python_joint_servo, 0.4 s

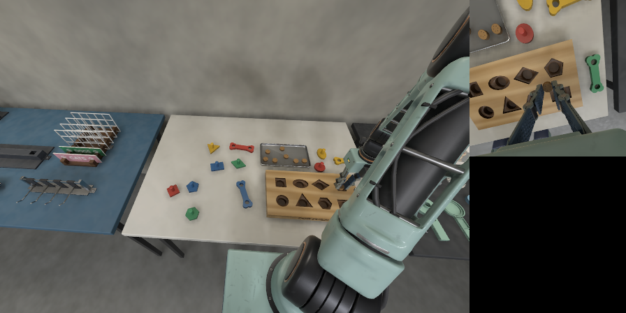R joints 31 36 -4 114 4 29 -39, 394 -255 101, 0 -1 -100, 1 -100 1, 22. Torso joints 361. Base. Camera -5 141 750, 61 4 -79, 7 -100 0
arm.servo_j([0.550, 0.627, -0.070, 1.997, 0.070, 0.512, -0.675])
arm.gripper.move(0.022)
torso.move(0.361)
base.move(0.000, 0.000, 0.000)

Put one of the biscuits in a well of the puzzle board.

arm.servo_j([0.677, 0.652, -0.058, 2.075, 0.063, 0.412, -0.788])
arm.gripper.move(0.021)
